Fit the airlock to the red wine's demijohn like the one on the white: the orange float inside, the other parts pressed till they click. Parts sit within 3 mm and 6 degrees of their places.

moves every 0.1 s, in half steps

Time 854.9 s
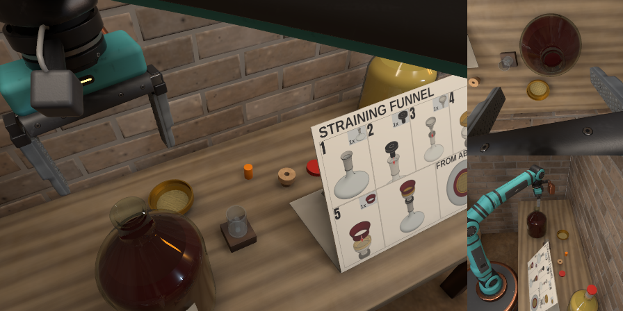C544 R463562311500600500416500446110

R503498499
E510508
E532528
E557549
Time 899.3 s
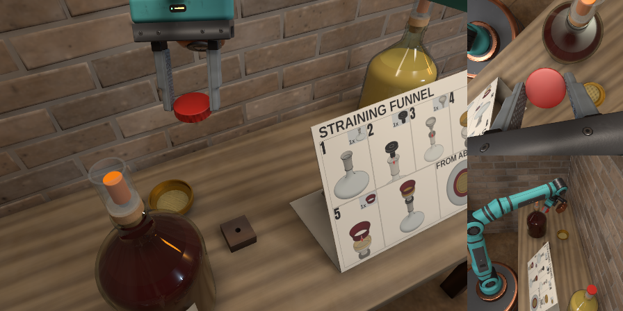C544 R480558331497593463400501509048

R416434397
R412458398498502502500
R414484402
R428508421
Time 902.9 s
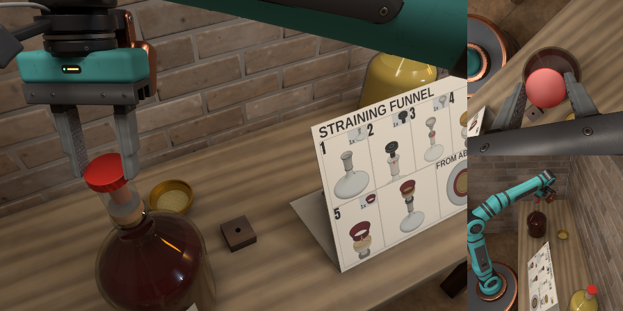C544 R460563309496593463401500511048

hold
hold
hold
R502510498
R504496500
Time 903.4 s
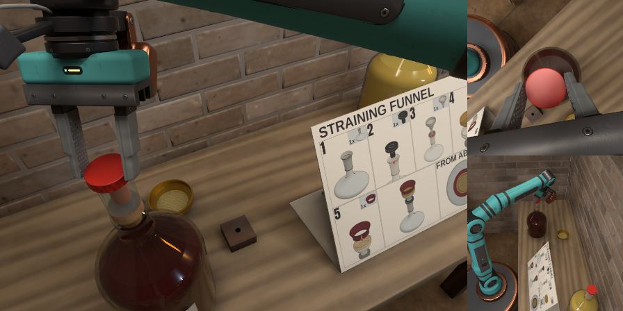C544 R460563309495593462401499511048

R504494500
hold
R506492497
hold
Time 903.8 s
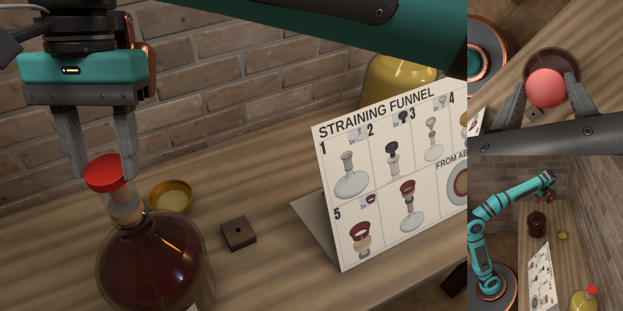C544 R460563309496593463401500511048

hold
R504492500500500500520
hold
R504494500
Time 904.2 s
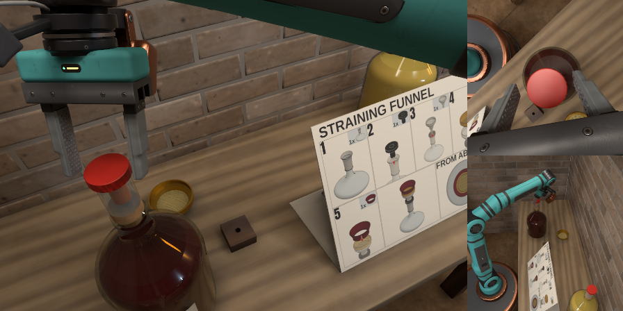C544 R460563308496593463401500511068

hold
hold
hold
R502482500
R506464497
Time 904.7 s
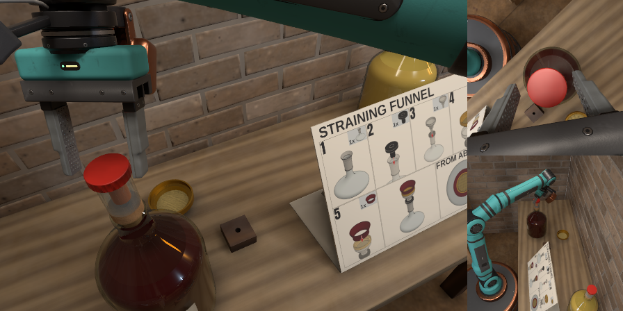C544 R460562309496593463401500511068

R517444492
R535432484
R561434471
R586442461
